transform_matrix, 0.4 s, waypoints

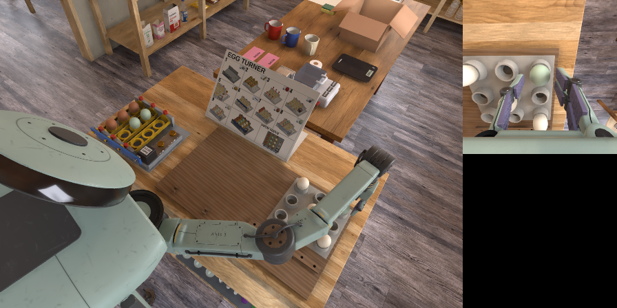R 792 -329 81, 0 0 -100, 16 -99 0, 57. Base. Camera 144 -388 985, 44 41 -80, 73 -68 4
matrix: 0.987 0.161 0.003 0.792 0.161 -0.987 -0.002 -0.329 0.002 0.003 -1.000 0.081; gripper: 0.057
base: 0.000 0.000 0.000

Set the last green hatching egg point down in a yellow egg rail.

matrix: 0.987 0.160 0.003 0.791 0.160 -0.987 -0.002 -0.330 0.003 0.002 -1.000 0.055
